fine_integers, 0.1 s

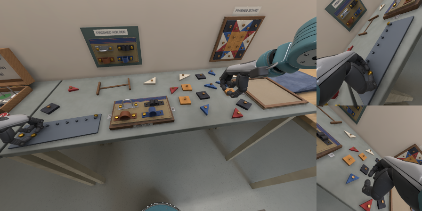R 473 -309 132, 0 0 -100, 100 0 0, 4, tips 18 33 107, 18 61 108, 6 44 74. L 479 431 4, 0 0 -100, -94 34 0, 7, tips 17 -31 107, 18 -63 108, 6 -43 74. Base. Head -9 46. Camera 206 -12 381, 69 -11 -72, -15 -99 0
47297,-30901,13166,-22228,-22173,-31,437,1789,3276,10652,1794,6067,10818,644,4360,7448,47933,43140,408,-17979,25712,22,681,1706,-3136,10654,1772,-6294,10776,582,-4340,7417,0,0,0,-1528,7978

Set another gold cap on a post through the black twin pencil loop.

47296,-30898,13167,-22229,-22173,-31,395,1802,3282,10652,1778,6047,10804,625,4305,7411,47944,43152,418,-17979,25713,25,254,1752,-3346,10647,1820,-5806,10774,572,-4353,7442,0,2,0,-1537,7978
